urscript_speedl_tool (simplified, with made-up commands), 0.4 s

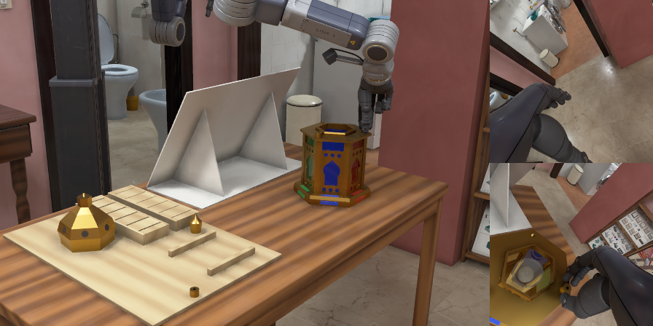R 282 376 1353, 0 100 0, 20 0 98, 17, tips 15 31 124, 24 63 126, 6 63 125, -10 40 66, -21 39 59. L -95 199 2168, 0 100 0, -48 0 -88, 96, tips 15 12 123, 21 -106 124, 4 -106 125, -13 -107 122, -28 -104 102. Base. Camera 553, 0 33 94, 100 -1 0

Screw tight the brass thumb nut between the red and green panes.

right: speedl(in_tool([0.002, 0.001, 0.001, -0.01, -0.02, -0.02]), a=5)
right: rq_move(209)
right: set_thumb([0.000, 0.000, 0.000])
right: set_index([0.000, 0.000, 0.000])
right: set_middle([0.000, 0.000, 0.000])
right: set_ring([0.000, 0.000, 0.000])
right: set_little([0.000, 0.000, 0.000])
left: speedl(in_tool([-0.001, 0.001, 0.000, 0.00, 0.00, 0.00]), a=5)
left: rq_move(0)
left: set_thumb([0.000, 0.000, 0.000])
left: set_index([0.000, 0.000, 0.000])
left: set_middle([0.000, 0.000, 0.000])
left: set_ring([0.000, 0.000, 0.000])
left: set_little([0.000, 0.000, 0.000])
set_base([0.000, 0.000, 0.000])
